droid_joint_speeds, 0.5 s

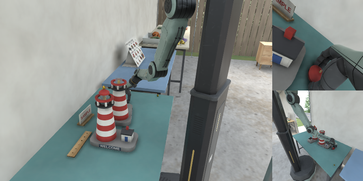R joints 36 21 50 38 -56 -75, 587 -229 19, 0 0 -100, 93 37 0, 52, tips 20 19 149, 30 90 150, 8 91 150, -13 49 78. Torso joints 761. Base. Camera -344 964 810, 51 -75 -42, -82 -57 1

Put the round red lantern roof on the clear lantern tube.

[0.00, -0.05, 0.18, -0.05, -0.10, 0.09, 0.68, -0.001, 0.005, 0.000, 0.001, -0.006, -0.001, 0.000, -0.004, 0.000, 0.000, 0.001, -0.009, 0.000, 0.000, 0.000, 0.000]
